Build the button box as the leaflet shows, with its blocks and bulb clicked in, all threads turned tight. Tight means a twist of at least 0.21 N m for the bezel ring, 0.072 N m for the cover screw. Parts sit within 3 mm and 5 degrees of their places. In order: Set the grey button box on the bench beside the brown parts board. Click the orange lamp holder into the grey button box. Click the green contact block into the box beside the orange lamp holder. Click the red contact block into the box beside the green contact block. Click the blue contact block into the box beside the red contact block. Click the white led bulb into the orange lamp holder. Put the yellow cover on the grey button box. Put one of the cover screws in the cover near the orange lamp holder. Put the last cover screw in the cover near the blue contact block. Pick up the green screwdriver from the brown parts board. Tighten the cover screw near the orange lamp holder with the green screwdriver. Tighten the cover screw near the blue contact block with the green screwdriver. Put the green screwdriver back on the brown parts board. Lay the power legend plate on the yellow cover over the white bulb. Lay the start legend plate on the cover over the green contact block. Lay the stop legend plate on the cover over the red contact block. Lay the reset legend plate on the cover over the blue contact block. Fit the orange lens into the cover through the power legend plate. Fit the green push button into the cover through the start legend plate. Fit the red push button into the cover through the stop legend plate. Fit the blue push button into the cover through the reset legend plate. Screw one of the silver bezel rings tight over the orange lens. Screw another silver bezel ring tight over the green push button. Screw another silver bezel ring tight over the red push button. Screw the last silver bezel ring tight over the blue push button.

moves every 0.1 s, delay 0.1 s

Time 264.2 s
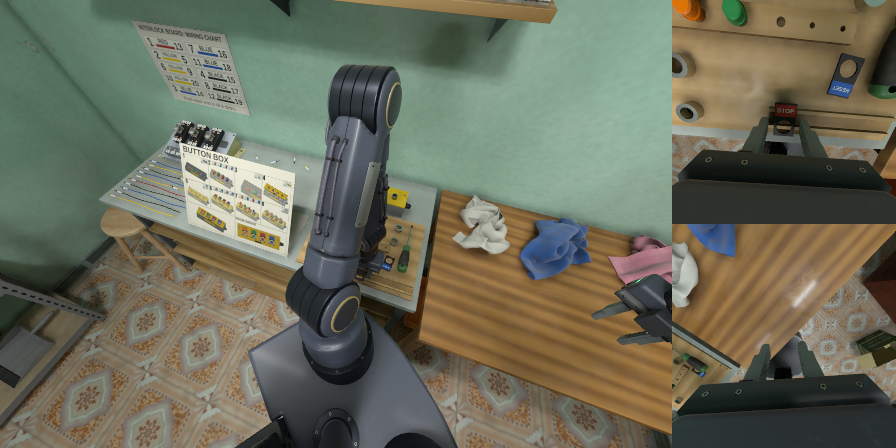C555 R634626274500600500544500410039e597547208 L519683328500600500594500466044e510547336 E560555

R499504499e501506500 Le505500491
hold
hold
hold
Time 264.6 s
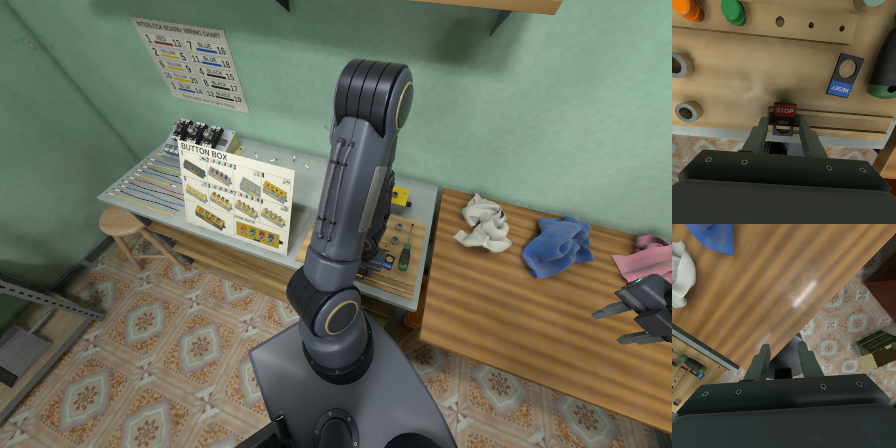C555 R633626274500600500544500410039e597547208 L520681328500600500594500466044e512544331 E560555

hold
L498504500
L499508500500500500495e500510514
L500507500e498509513
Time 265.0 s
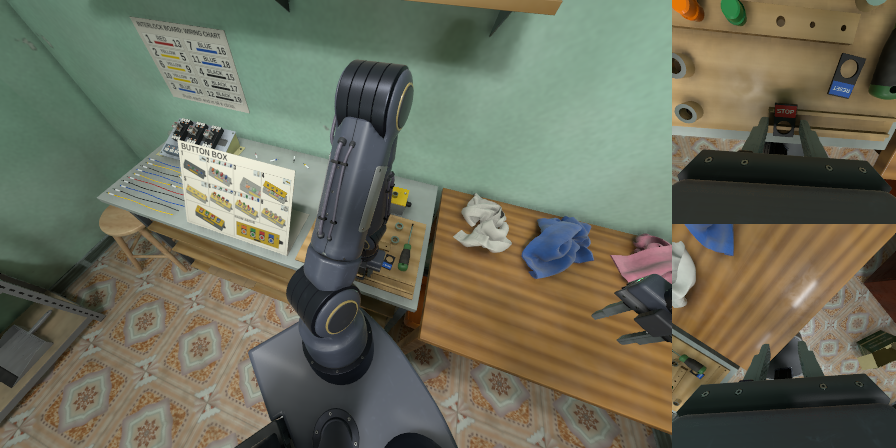C555 R634626274500600500544500410039e597547208 L519682328500600500594500466044e513545332 E560555

L500503499e499504506
Le501501500
L499500498501500500495
hold
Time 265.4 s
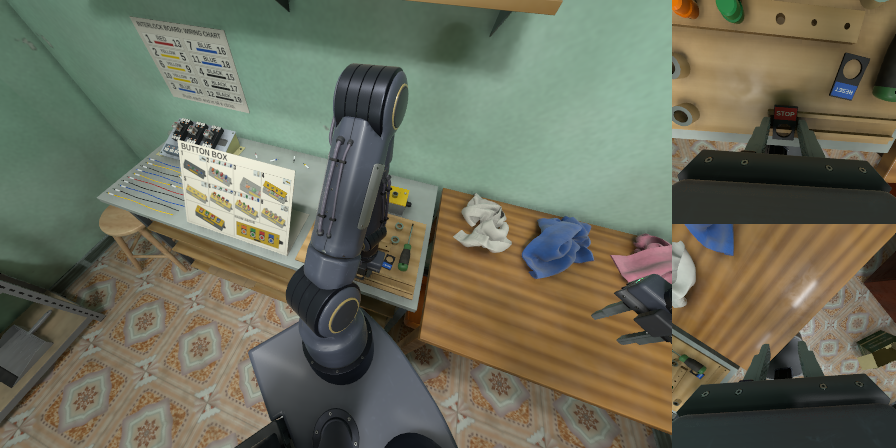C555 R633626274500600500544500410039e597547208 L520683328500600500594500466034e512547335 E560555

L499500500500500500495
hold
L500500500500500500495
hold
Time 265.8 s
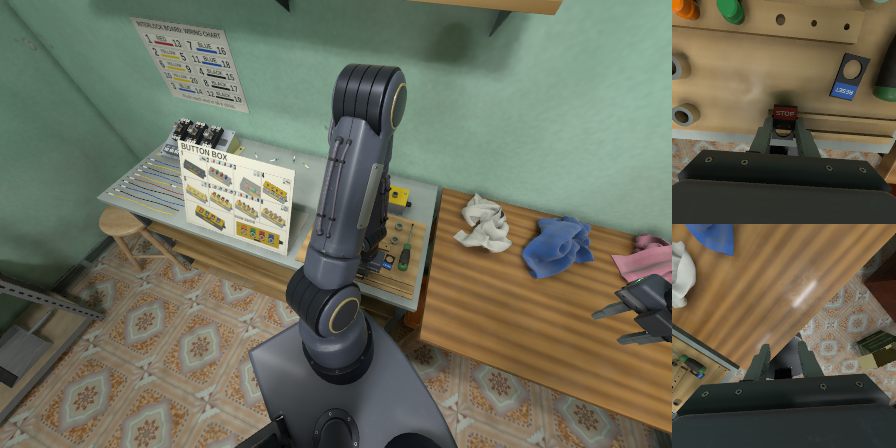C555 R634626274500600500544500410039e597547208 L519683328500600500594500466032e511547336 E560555

L500500499500500500495
hold
hold
L497495497499500501500
L499490499500500500500e519488475
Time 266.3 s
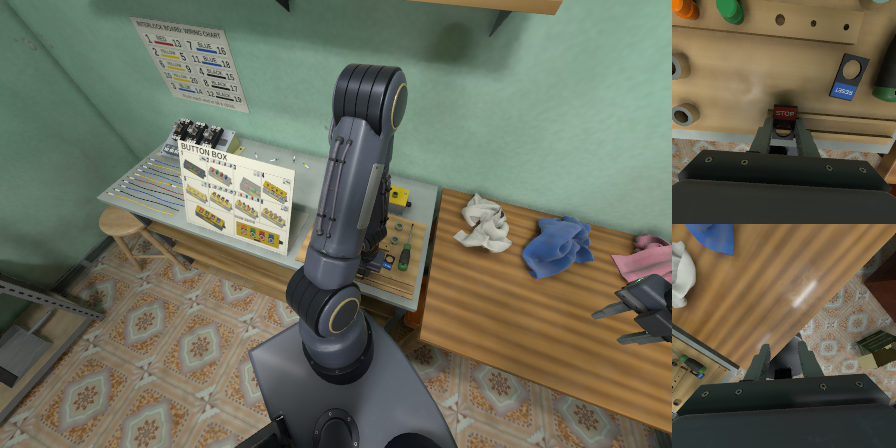C555 R634626274500600500544500410039e597547207 L519683328500600500594500466031e512547335 E560555

L502486502502500499500e499486481
L501483501501500499500e468487493
L498473499e440483491
L498462498499500500500
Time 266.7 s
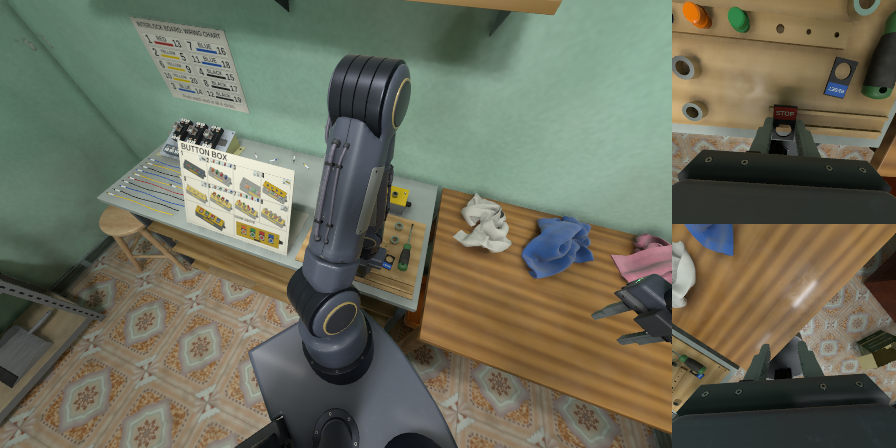C555 R633626274500600500544500410039e597547208 L520677328500600501594500466031e510542328 E560555

L500454506
L505451517
L511460534
L516477551
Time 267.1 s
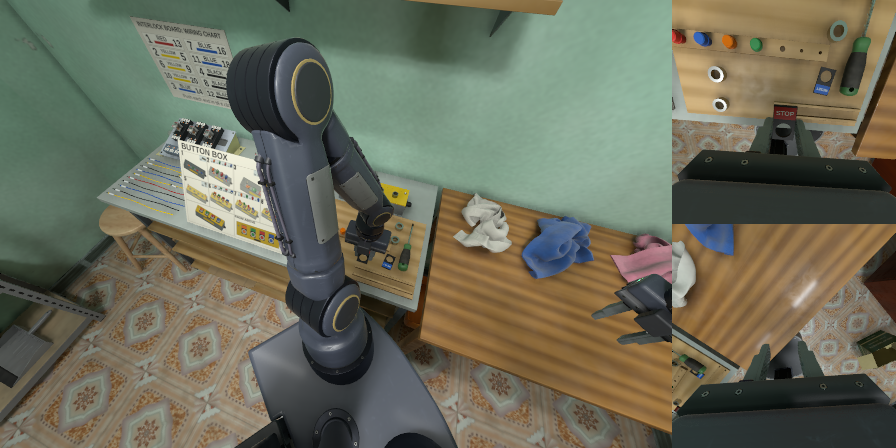C555 R634626274500600500544500410039e597547208 L521658333501600500594500466031e484534316 E560555

L518493562
L518499566
L518499565
L518499566
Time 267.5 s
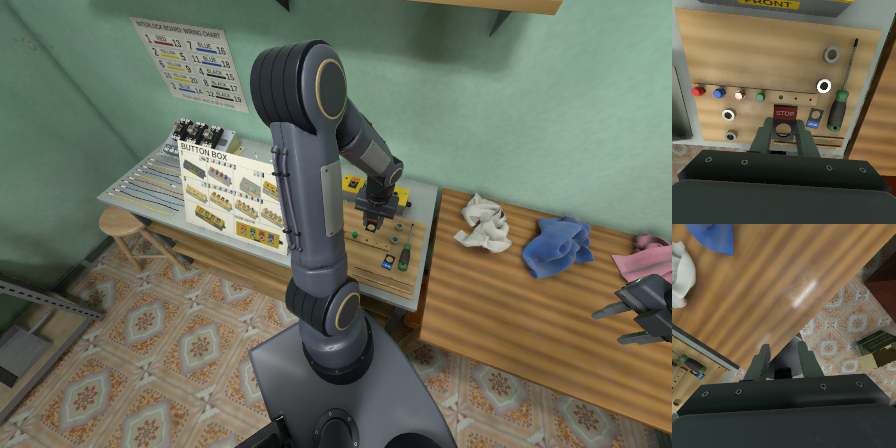C555 R634626274500600500544500410039e597547208 L528655358500600499594500466031e489536322 E560555

L518500564
L518500565
L518500564
L518501563
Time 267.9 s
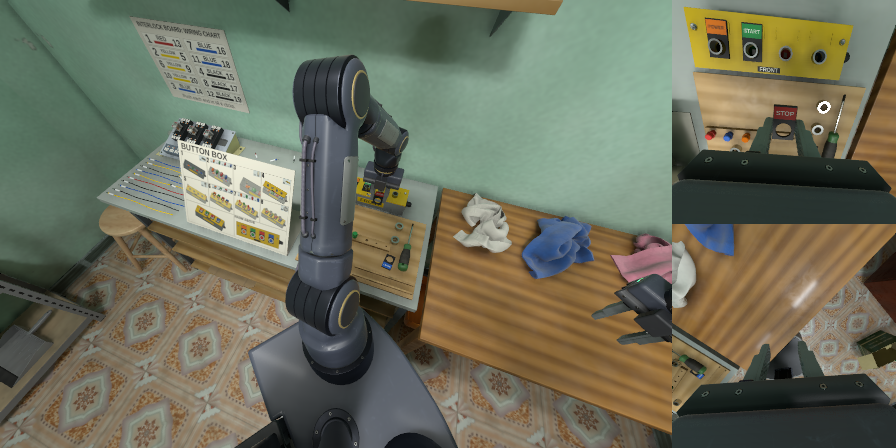C555 R634626274500600500544500410039e597547207 L536655385500600499594500466031e498545335 E560555

L516508554
L512519541
L508524525
L503523510
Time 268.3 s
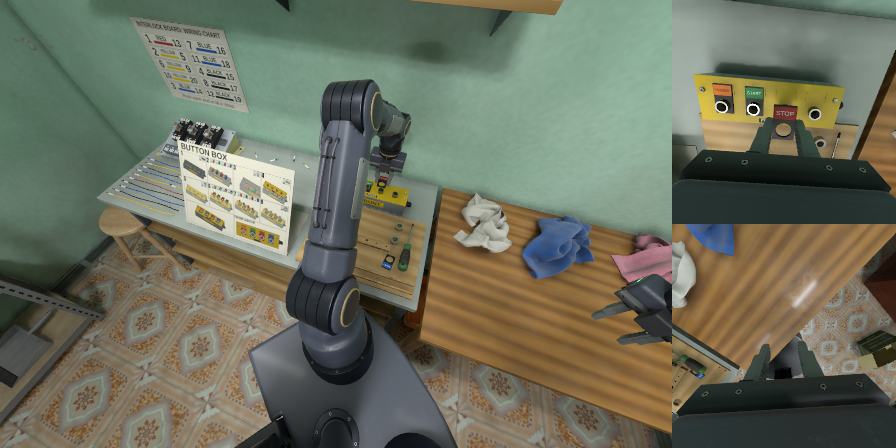C555 R633626274500600500544500410039e597547207 L542659404500600499594500466031e506558348 E560555

L500514501
L499506498
L500500499
hold
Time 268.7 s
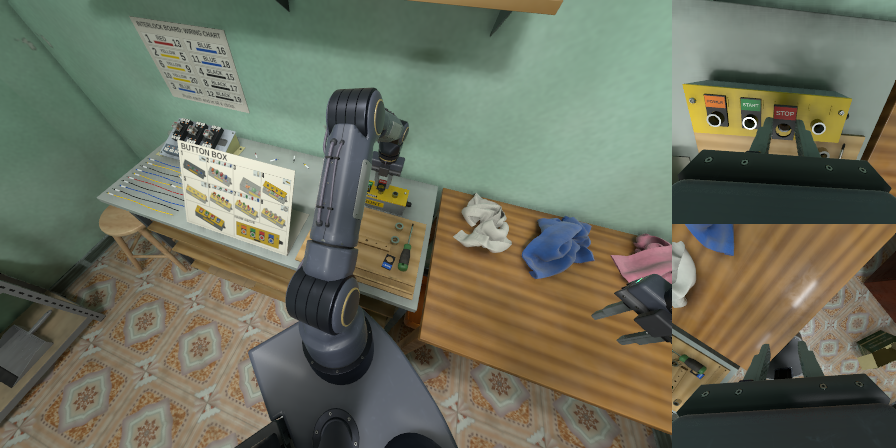C555 R633626274500600500544500410039e597547207 L542666407500600500594500466031e508563351 E560555

hold
hold
hold
L500498498
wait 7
L500500498
L500502498
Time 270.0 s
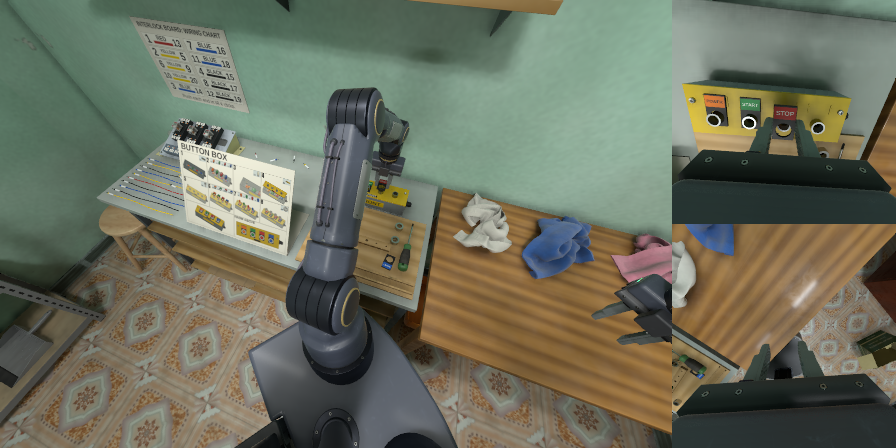C555 R633626274500600500544500410039e597547207 L543666407500600500594500466031e508563351 E560555

L500504498
L500505499
L499505499
L499505499
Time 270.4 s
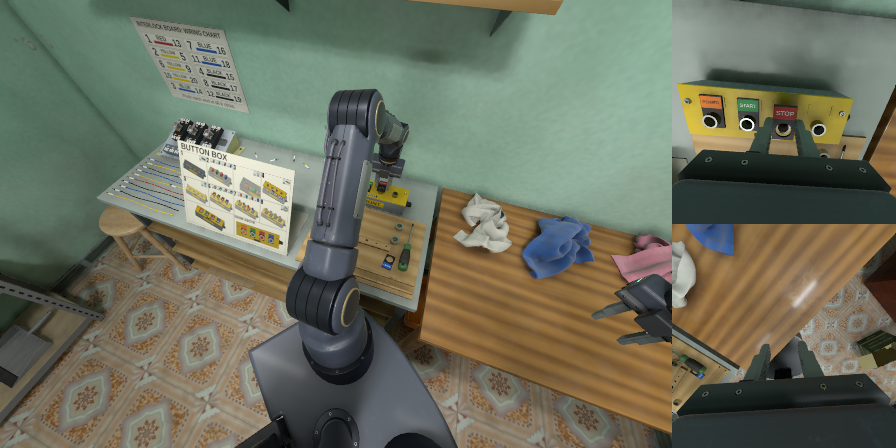C555 R633626274500600500544500410039e597547207 L543667407500600500594500466031e509564352 E560555

L499505498
L500505498
L500505499
L500505499
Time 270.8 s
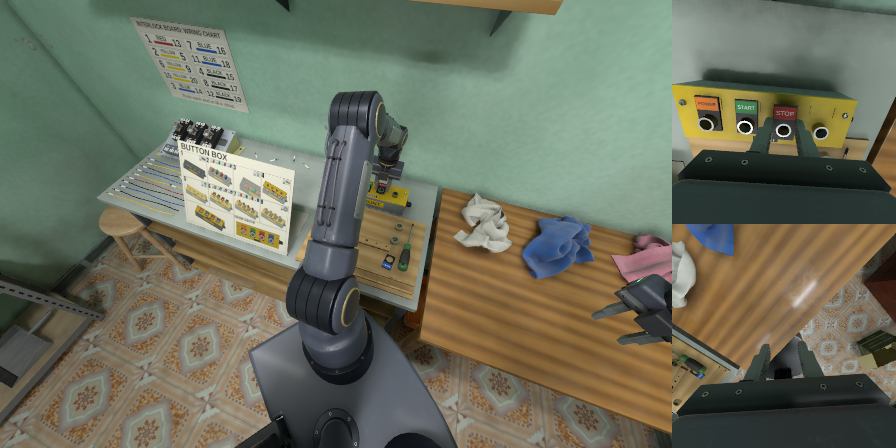C555 R633626274500600500544500410039e597547207 L543670407500600500594500466031e509565352 E560555

L499504499
L499503499
hold
hold
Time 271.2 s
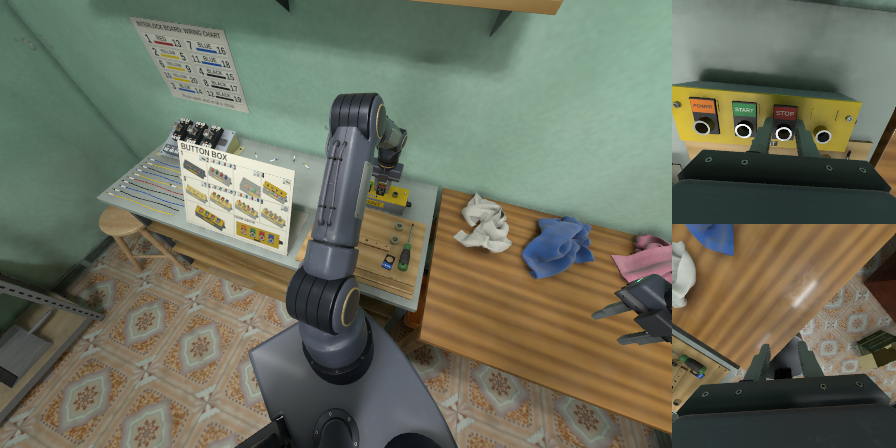C555 R633626274500600500544500410039e597547207 L543672407500600500594500466031e509566353 E560555

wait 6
L500499499500500500510
L500499499500500500509
hold
hold
hold
hold
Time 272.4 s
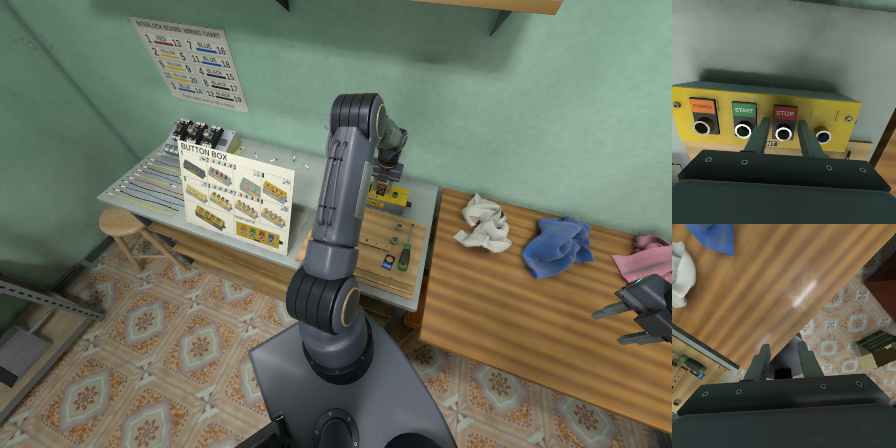C555 R633626274500600500544500410039e597547207 L543672407500600500594500466040e510566353 E560555

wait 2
L500490499
L500480498500499500500
L500466493500496500500
L499460485500492500526
